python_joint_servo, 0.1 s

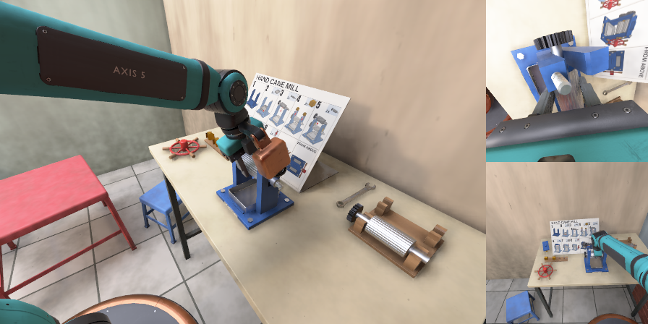R joints 7 -16 125 -6 51 106, 548 -81 115, 33 -13 -94, 88 -31 35, 45. Camera 134 -351 448, 68 50 -54, 58 -81 -1
arm.servo_j([0.126, -0.273, 2.181, -0.112, 0.887, 1.845])
arm.gripper.move(0.045)

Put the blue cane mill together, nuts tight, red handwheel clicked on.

arm.servo_j([0.124, -0.273, 2.193, -0.116, 0.874, 1.850])
arm.gripper.move(0.035)
